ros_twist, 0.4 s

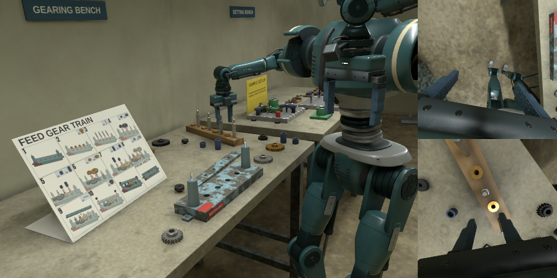R 205 -535 107, -2 -6 -100, -100 3 2, 46. L 324 261 307, 0 0 -100, 0 -100 0, 110. Base. Camera 892 765 492, -40 -86 -30, -90 44 -6

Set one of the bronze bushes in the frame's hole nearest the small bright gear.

right_twist: {linear: {x: -0.032, y: 0.007, z: -0.068}, angular: {x: -0.11, y: -0.02, z: 0.13}}
right_gripper: {position: 0.046}
left_twist: {linear: {x: 0.000, y: 0.000, z: 0.000}, angular: {x: 0.00, y: 0.00, z: 0.00}}
left_gripper: {position: 0.110}
cmd_vel: {linear: {x: 0.000, y: 0.000}, angular: {z: 0.000}}
